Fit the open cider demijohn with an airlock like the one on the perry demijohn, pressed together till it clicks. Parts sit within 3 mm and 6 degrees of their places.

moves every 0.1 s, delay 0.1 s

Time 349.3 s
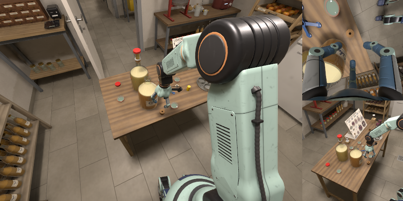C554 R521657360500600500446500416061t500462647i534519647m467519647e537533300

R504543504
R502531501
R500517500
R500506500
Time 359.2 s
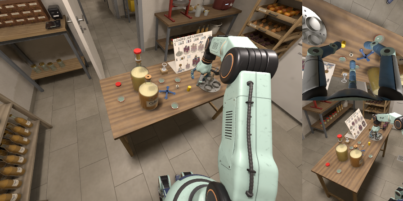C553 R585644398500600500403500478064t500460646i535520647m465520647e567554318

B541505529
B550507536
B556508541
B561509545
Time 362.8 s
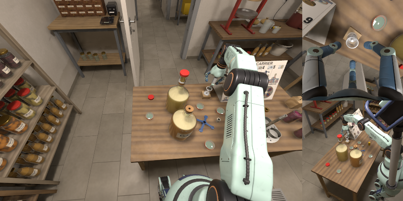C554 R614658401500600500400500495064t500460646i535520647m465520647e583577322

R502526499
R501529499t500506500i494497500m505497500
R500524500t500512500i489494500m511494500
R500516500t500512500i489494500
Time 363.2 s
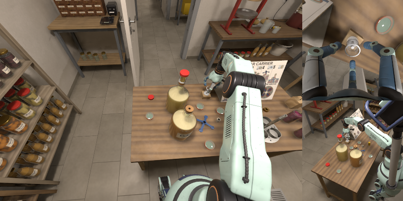C554 R615669400500600500400500495054t500465646i530518647m469518647e583582323

R500508500t500512500i489494500m511494500
Rt500504499i494496498m506497498
Rt500513495i482489491m518490492
Rt500524488i469482480m530483481
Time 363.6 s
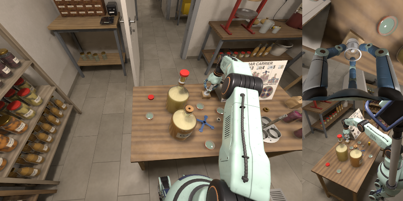C554 R615671400500600500400500495038t500473646i523514647m477513646e583583323

R500499500t500530484i464479474m535480476
R500490500t500530484i464479474m534480476
R500481500m534480476
R500475500
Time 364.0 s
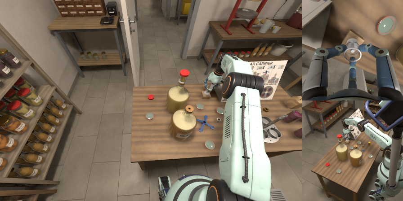C554 R615667401500600501400500495035t500474645i522514646m478513645e583580323

R499471499i465478474
R496462494
R491455489
R484455482
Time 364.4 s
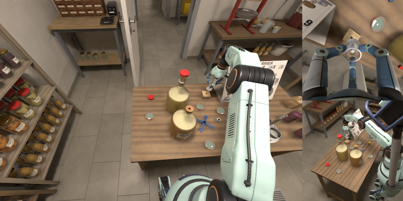C554 R613651398500600501400500495035t500474645i522514646m478513645e581567319

R480458476
R476461472
R474463469
R473465468499500501500
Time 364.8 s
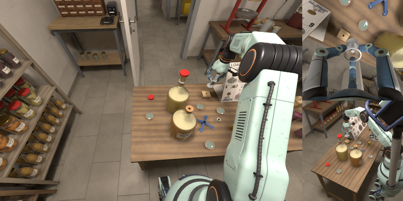C554 R602633386501600501400501495035t500474645i522514646m478513645e574543308

R472467468
R472468467
R471468466
R470469466
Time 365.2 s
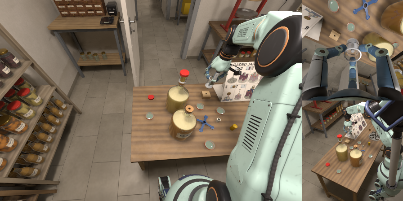C554 R590619372500600501400500495035t500474645i522514646m478513645e565526293

R470470465
R470471465i466477474
R469471465
R469473465
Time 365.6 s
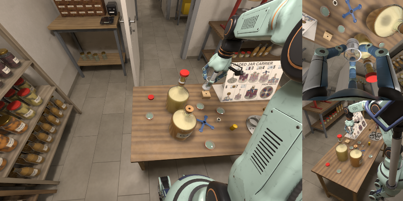C554 R576606357500600501400500495035t500474646i522513646m478513645e558514276

R469474464
R469476464
R467478463
R467483463
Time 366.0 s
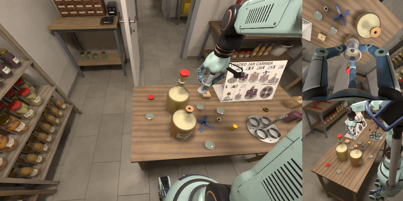C554 R561595341500600502400500495035t500474646i522513646m478513645e553508257

R469487464
R476492472
R484497481
R491500491
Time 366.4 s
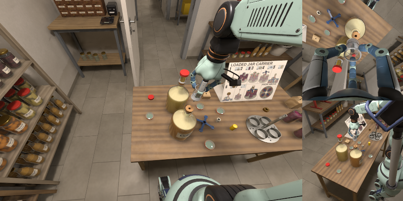C554 R551592329500600501400500495035t500474646i522513646m478513645e552506244

R497500498
R500500501499500500500
R500500501499500500500
R500500500
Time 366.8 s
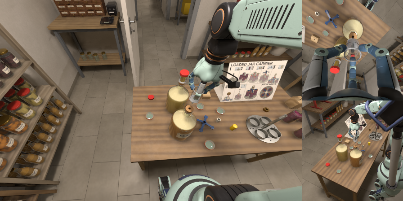C554 R550592328500600500400500495035t500474646i522513646m478513645e552506244

R500501500
R499509499
R498517499499500499500
R499520500499500498500
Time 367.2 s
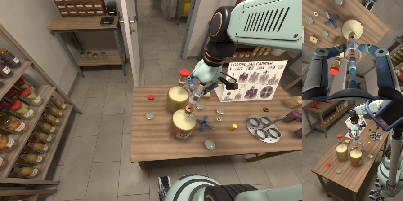C554 R549596328500600499400500495035t500474646i523513646m478513645e552506246

R499519500
R499516500
R500514500500500500500
R500514499
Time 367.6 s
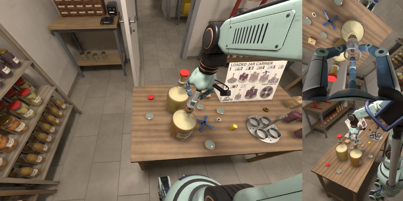C554 R549603328501600499400501495035t500474646i523513646m478513645e552506249

R500514500
R500512500
R500511500t500529484i466476475
R500511500
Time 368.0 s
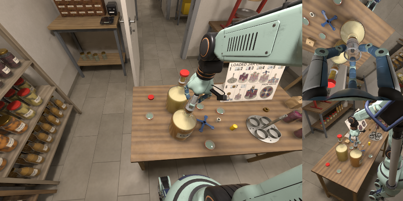C554 R549609328501600499400501495035t500474646i523513646m478513645e551507251

R500510500
R500510499
R500513500i465477475m532480478
R500512500i463480475m533480477
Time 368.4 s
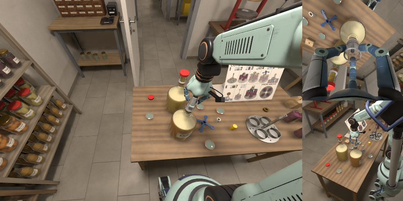C554 R549611329501600499400501495035t500474645i523512645m479513644e551507253

hold
hold
R500505500t500515494i480488490m519489491
R500500500t500499500i500499500m501500500
R500500500t500498500i502500500m499501500
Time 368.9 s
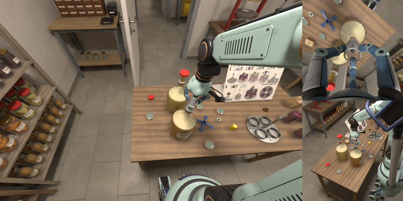C554 R549610328501600499400501495036t500474645i523513646m479513645e551507252

Rt500496500i503501500m497502500
Rt500492500i507505500m492504500
Rt500490501i509506500m490505501
Rt500494501i506504500
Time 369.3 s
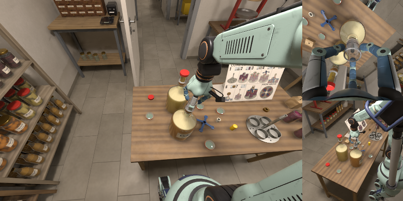C554 R549611328501600499400501495048t500467645i528516646m473516645e551507252

R500497500m496502501
R500489500i500500501
R502481500
R508477500
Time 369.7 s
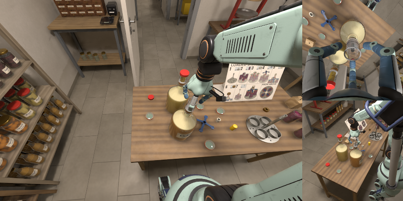C554 R549607328501600499400501495059t500463646i533519646m467519646e552506250

R518481500t500504500i495498500m504498500
R533493501
R546506502
R550515503t500504499i494496498m505497499
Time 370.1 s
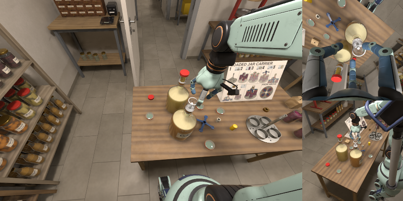C554 R560602328501600499400501495052t500466646i529517647m470517646e552506249

R549519503t500500501i500499500m500500501
R549521502t500504499i494496498m505497498
R547522502501500500500t500500501i502501501m499500501
R547524502
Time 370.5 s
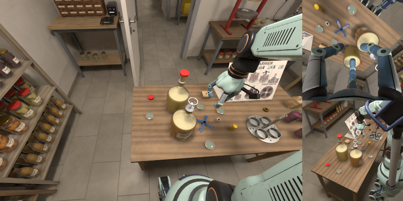C554 R582610329500600499400500495044t500469646i525514646m474515646e556508258

R547525502m498501501
R547526502t500499500
R546527502
R545528502
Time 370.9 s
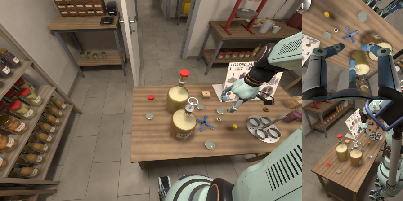C554 R603621329500600499400500495048t500468647i528516647m472516647e565512269

R543529502501500499500
R543531502
R541534502
R538537502
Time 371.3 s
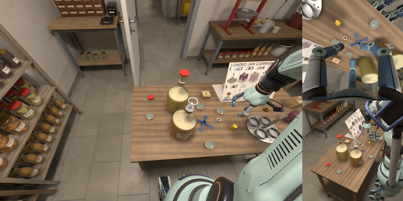C554 R622634329500600500400500495048t500467646i528516647m472516647e578519279

R536539501
R532543501
R525545502
R517547501
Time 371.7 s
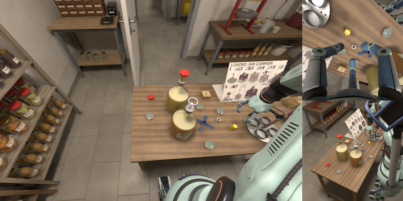C554 R637651329500600499400500495048t500467646i528516647m472516647e591531288

R510544501
R504535500
R500523500
R499510500
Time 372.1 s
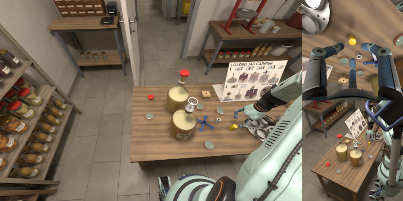C554 R641668329500600499400500495048t500467646i528516647m472516647e598540293

hold
hold
R500508499
R500517498
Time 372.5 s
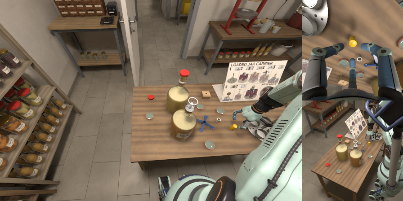C554 R641670330501600500400501495048t500467646i528516647m472516647e598541294

R500523499500500501500
R500525500t500506500i494497500m505497500
R500522500t500512500i489494500m510494500
R499515500t500512500i489494500m510494500
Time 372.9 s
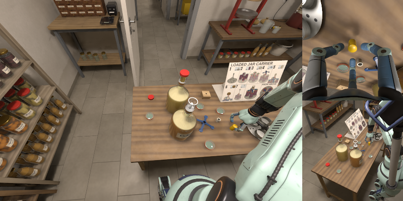C554 R641680329499600500400499495043t500470646i526515647m474515647e602548297

R499506500t500512500i489494500m511494500
R500502500t500503499i496497498m504498498
Rt500505498i492495496m508496497
Rt500507496i490494494m510494494
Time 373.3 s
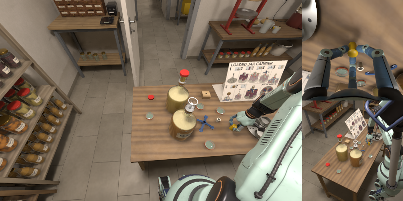C554 R640683329500600500400500495023t500480647i517510647m482510647e602549297

R500498500t500507497m509495496
R500490500i491496496
R500480500
R497468499
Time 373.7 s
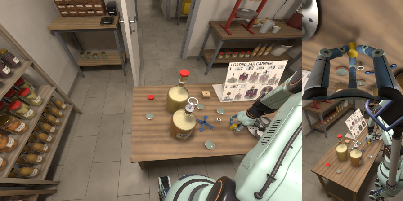C554 R640680329500600500400500495022t500481646i516509646m483509646e601546296

R492458499m508495496
R486453500
R480453500
R475453499
